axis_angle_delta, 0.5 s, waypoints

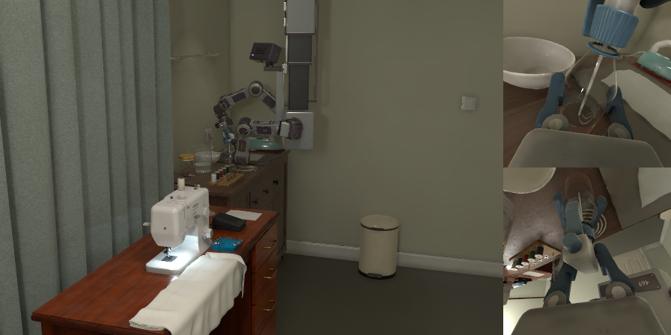R 386 -133 177, -34 26 -90, -60 -80 -1, 20. L 393 -141 72, 53 -85 -8, -85 -53 0, 62. Base. Camera 288 3312 776, -1 -97 -22, -100 1 0

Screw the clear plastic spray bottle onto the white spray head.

right position: 0.0 0.1 -0.2; rotation: 0.00 0.00 -1.00 25.2; gripper: 0.0
left position: 0.0 0.0 0.0; rotation: -0.97 0.04 0.24 0.5; gripper: 5.3
base: 0.0 0.0 0.0
